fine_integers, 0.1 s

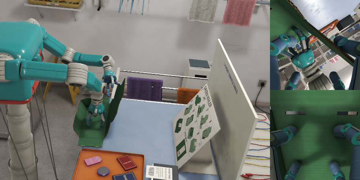R 439 -73 15, 0 0 -100, -66 75 0, 78, tips 0 -45 123, 47 0 123, 0 46 123, -46 0 123. L 510 83 130, 10 -89 -44, 97 18 -14, 79, tips 0 47 123, 45 0 123, 0 -46 123, -46 0 123. Base. Camera 481 -1591 1087, 9 87 -49, 99 -5 9
43918,-7321,1497,-11094,29384,54,7769,0,-4529,12300,4657,0,12293,0,4581,12312,-4617,0,12304,51031,8346,12973,13269,17385,-9803,7900,0,4653,12259,4549,0,12297,0,-4587,12305,-4565,0,12294,0,0,0

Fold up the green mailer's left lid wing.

43779,-7436,-321,-11038,29340,-79,7513,0,-4505,12299,2771,0,12196,0,4294,12392,-3721,0,12310,47864,9104,12831,16371,16004,-8222,7754,0,4509,12251,4601,0,12298,0,-4633,12304,-4531,0,12287,-2,0,2
